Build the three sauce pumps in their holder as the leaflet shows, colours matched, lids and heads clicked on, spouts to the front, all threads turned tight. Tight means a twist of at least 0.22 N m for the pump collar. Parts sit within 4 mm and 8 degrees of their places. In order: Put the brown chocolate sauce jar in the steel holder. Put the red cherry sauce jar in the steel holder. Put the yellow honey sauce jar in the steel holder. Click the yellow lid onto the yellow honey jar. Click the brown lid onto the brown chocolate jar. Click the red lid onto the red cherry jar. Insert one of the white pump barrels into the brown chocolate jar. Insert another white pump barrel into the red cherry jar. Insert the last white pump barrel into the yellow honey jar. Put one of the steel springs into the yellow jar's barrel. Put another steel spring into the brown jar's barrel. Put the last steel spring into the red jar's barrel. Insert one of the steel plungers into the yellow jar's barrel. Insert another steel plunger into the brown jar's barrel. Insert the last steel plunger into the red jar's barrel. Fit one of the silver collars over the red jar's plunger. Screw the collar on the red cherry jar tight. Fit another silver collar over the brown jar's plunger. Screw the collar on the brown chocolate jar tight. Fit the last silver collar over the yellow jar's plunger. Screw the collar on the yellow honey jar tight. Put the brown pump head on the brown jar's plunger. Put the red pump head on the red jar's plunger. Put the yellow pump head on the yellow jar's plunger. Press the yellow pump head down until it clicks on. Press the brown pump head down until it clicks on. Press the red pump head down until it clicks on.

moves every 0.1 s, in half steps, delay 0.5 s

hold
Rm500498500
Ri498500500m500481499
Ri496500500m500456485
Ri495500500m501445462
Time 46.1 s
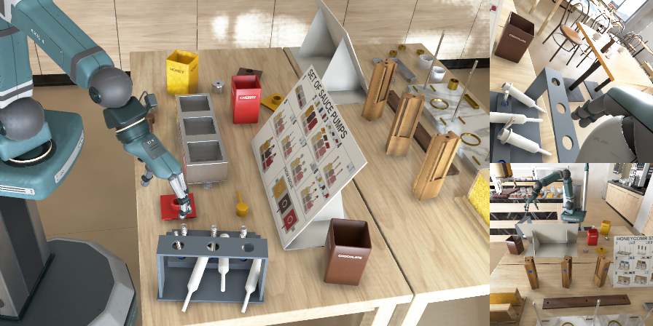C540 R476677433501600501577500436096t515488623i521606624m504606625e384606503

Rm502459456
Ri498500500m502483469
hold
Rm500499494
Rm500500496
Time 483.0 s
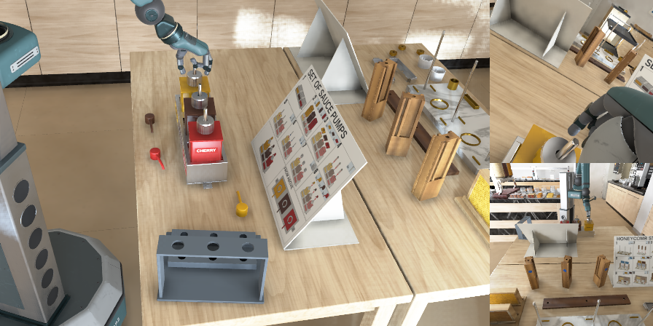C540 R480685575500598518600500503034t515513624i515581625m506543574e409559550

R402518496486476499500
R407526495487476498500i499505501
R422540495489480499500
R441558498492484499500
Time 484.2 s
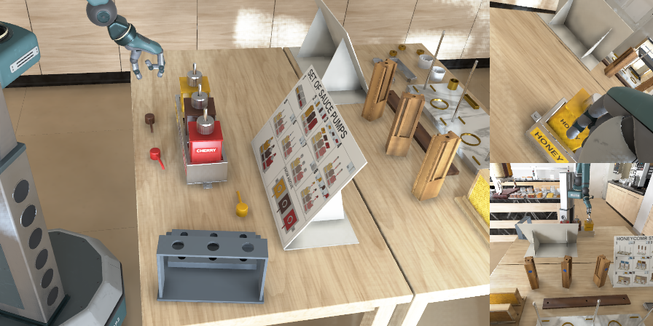C540 R447693572500600500595500532027t515517624i515576626m506543574e400553552

R498530501
R500510500
hold
hold
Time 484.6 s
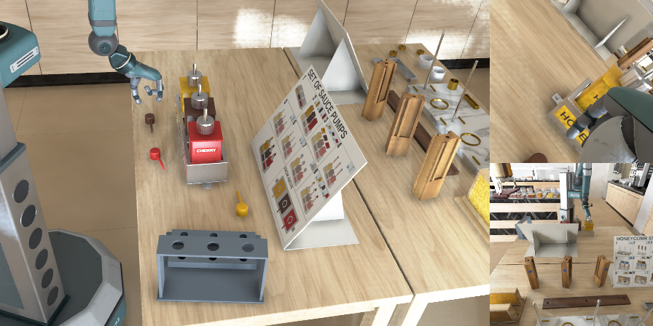C540 R445714572500600500594500534027t515517624i515576626m506543574e418571558

R500518500
R500536500
R500542500
R500534500
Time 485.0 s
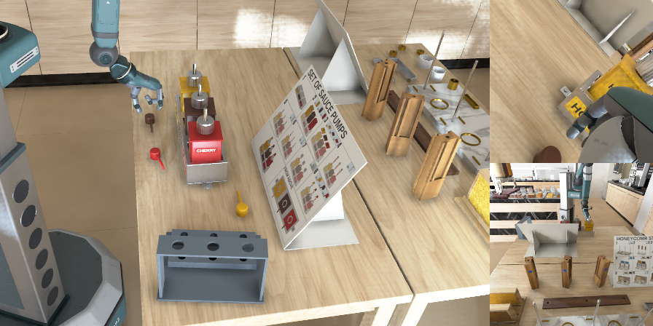C540 R445720572500600500594500534027t515517624i515576626m506543574e423579560

R500520500
hold
hold
Rt500506500i500493499
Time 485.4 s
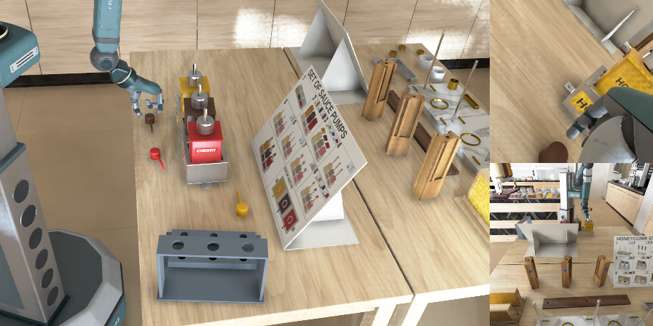C540 R445724572500600500594500534027t515517624i515576626m506543574e425583561

Rt500512500i500487499
Rt500512500i500488500
Rt500501500i500498500
Rt500505498i501495498m500500498
Rt501511497i502489496m500500497
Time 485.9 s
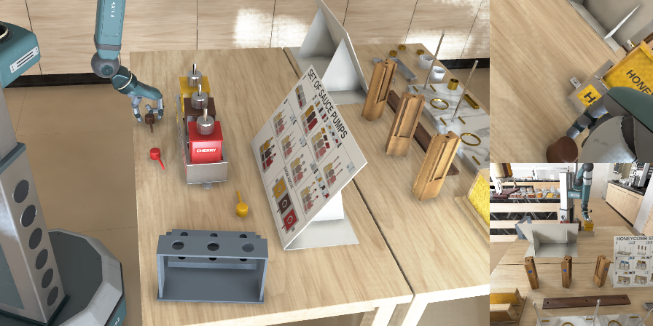C540 R445728572500600500594500534027t515517624i515576626m506543574e427588562

Rt501515496i502486496m500500497
Rm500500497
Rt501515496i502486496m500500497
Rm500500497
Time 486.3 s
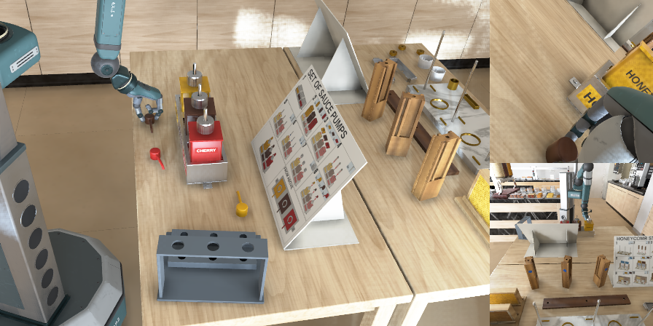C540 R445728572500600500594500534015t515525625i515567626m506543574e427588562

Rm500500497
R500496500t502518495i502483495m500500497
R500484500t503527491i504474490m500500497
R500466500t503529490i504472489m500500497
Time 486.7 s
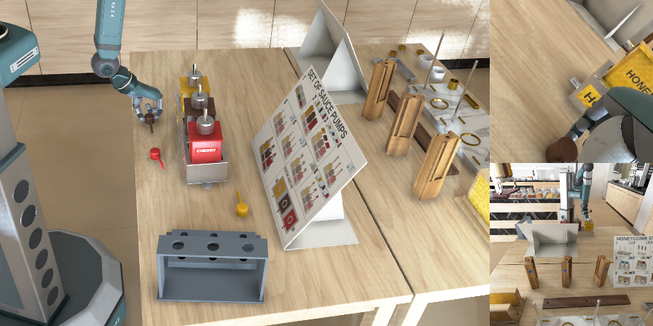C540 R445728572500600500594500534013t515527624i516566625m507543570e427588562

R502440499t503529489
R504418499i500472488m500501498
R509400495500502500500t508529489i493473487
R515394493500504500500t512527490i493472487m500501499
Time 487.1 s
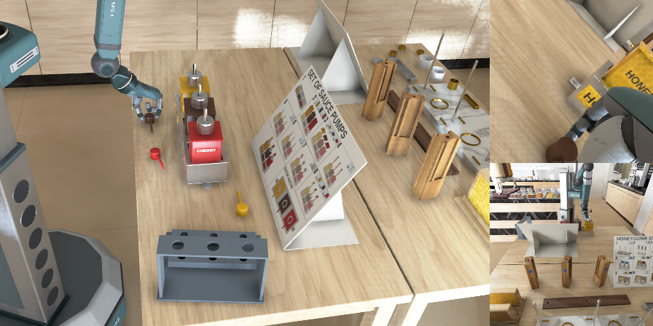C540 R445727572500600500594500534013t515527624i515565625m507544567e427587562

R525392489498506501500t514528489i498472487
R537398485498506501500
R555410475498510501500i503473488
R573424465498512501500t502530488i505474489
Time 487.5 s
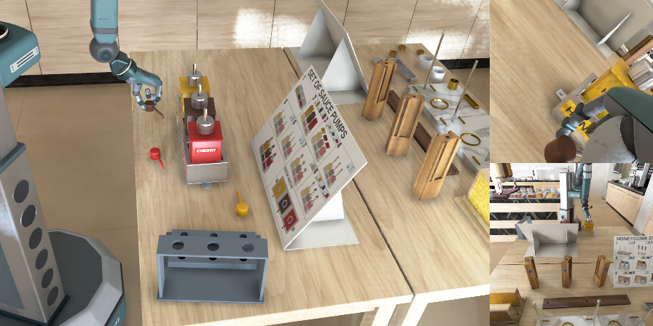C540 R446714572501600500594499533009t509530623i525564625m507544564e421576559

R582434457497514500500t499529489
R585440452499514498500
R581444445499514498500t497529489i505473489
R579446439497514500500
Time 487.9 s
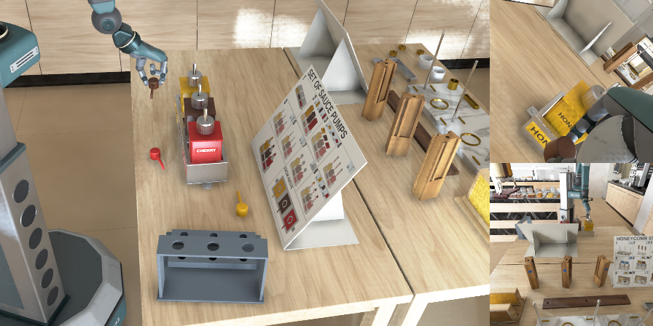C540 R452692569500600500596500530012t521527624i515564625m507545563e405556552

R575452437497514500500
R568464440499512498500
R548490454499508498500
R530512470499506498500t497529489
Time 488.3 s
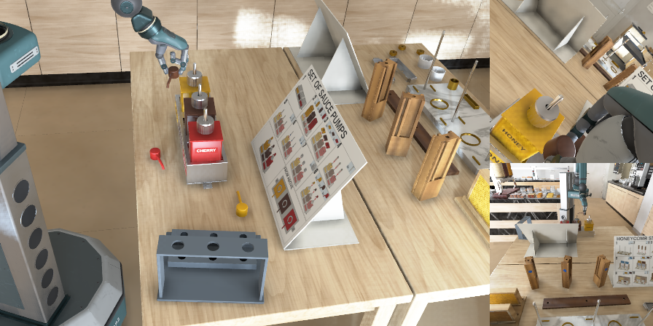C540 R468679561500600499598500520012t522528624i515564625m507545563e398550545

R514516486
hold
hold
hold
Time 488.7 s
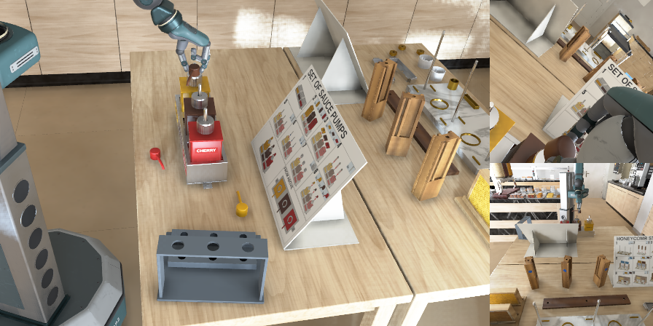C540 R483670549500600498599500511012t521528624i515565625m507545563e398550540

R499500498
hold
hold
hold
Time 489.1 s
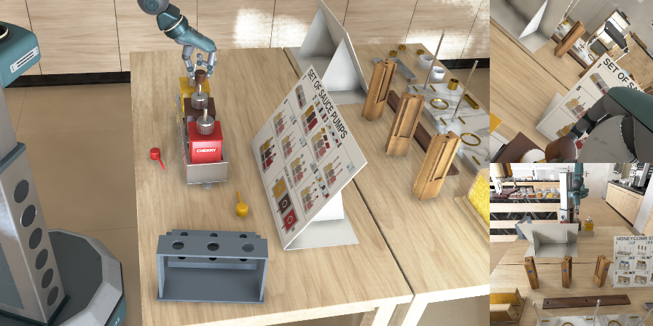C540 R486673547501600498600500509012t517528624i515565625m507545563e401552538

R500510500
R502520499
R502524499501502502500
R500520500
R497516500500500500500t501529489i505471488
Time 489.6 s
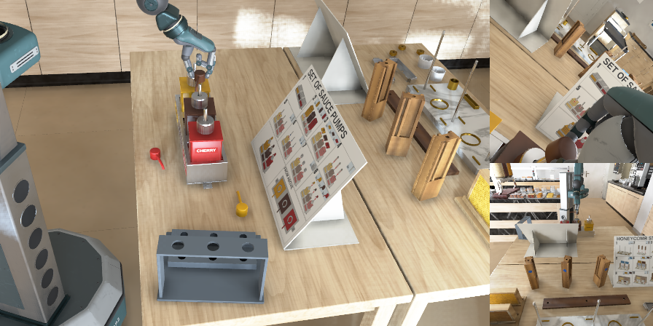C540 R485673547501600497600500509012t516528624i515565625m507545563e401552538

R497514500
R500512500
hold
hold
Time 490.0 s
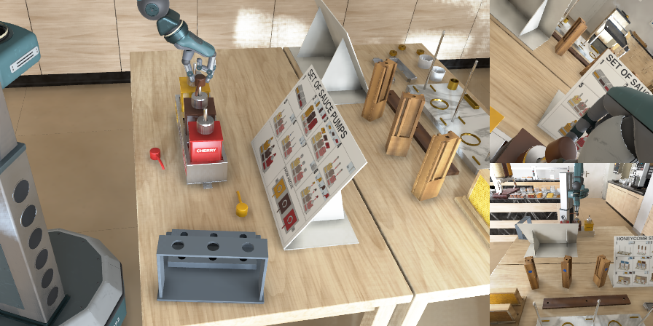C540 R486677546500600498600500508012t516528624i515565625m507545563e404554538

hold
R497504500t502522493i502478492
R499500498t501508498i501492498
Rt500499500i500501500
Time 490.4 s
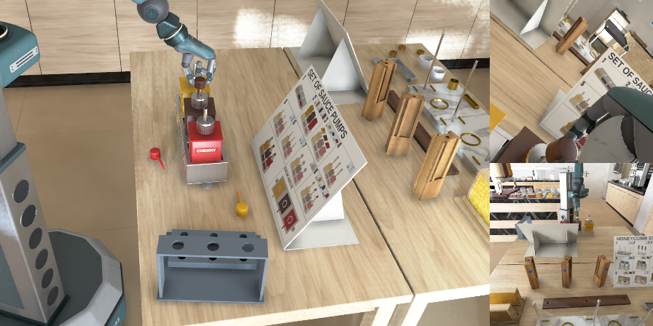C540 R486678546501600498600500509012t515528624i516565625m507545563e405554538

R500502500t500497500i501503500
Rt500496500i501505500
Rt501491500i500510500m500499505
Ri499508500m500498507
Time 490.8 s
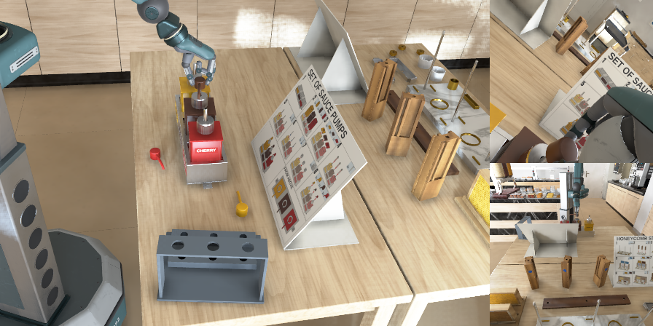C540 R485678546501600498600500509013t514527624i515565625m507545563e405554538

Rt501496500i499503500m500498507
R500496500m500500506
R502478499
R502460496t500506500i500495500m500501503
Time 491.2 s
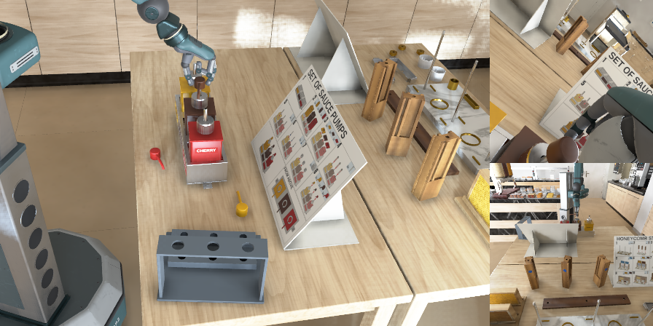C540 R485678546500600498600500509019t514523624i516570625m507545563e405554538

R506464485500504500500t500505500
R511480475501508502500t500504500i500495500
R515496469501510502500t500503500i500495500
R518500469502510499500t500503500i500495500
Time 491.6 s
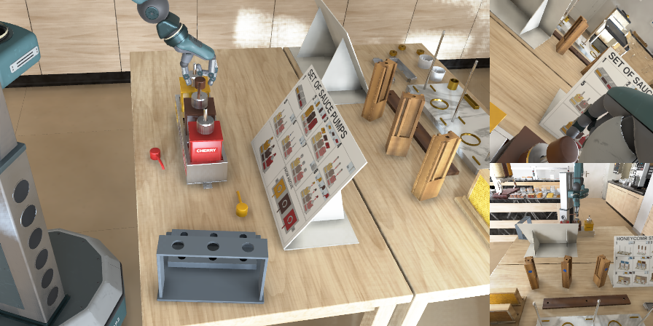C540 R485677546500600498600500509026t515518624i515575625m507543572e405554538

R516500466502510499500t500503500i500495500
R516500466502508499500t500503500i500495500
R515506469500508500500t500503500i500495500
R514516473500508500500t500504500i500495500
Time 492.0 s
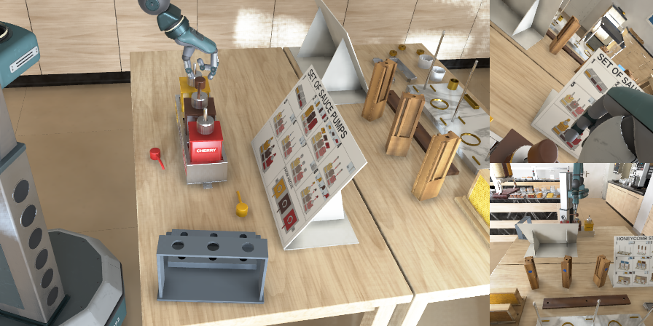C540 R487671543500600498600500505019t515523624i516570625m507544574e401552537

R507532484i500495500
R498540491500502500500t499504500i500495500
R478532495t499504500
R459516495t499504500
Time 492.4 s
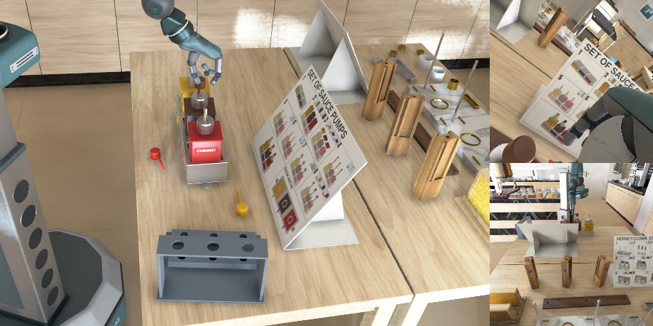C540 R491672536500600499600500499013t516526624i516564625m507544574e403553535

R446504501t500504500i500499500
R444500508t500504500
R450500516500498500500t501500500i500499500
R460500521500496500500t501506498i501492497m500500499
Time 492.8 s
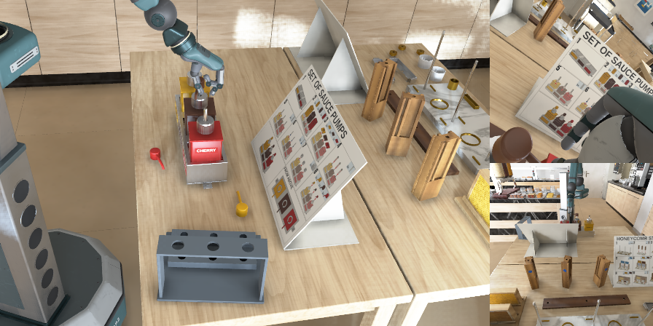C540 R491678534500600500600500496005t515530624i516558626m507544574e407556533

R471500524500494500500t500502500i500500499m499500500
R478500524500494500500t500506498i501495498m500500499
R485500523500494500500t501512496i502490496m500500497
R487500522t502520492i504480491
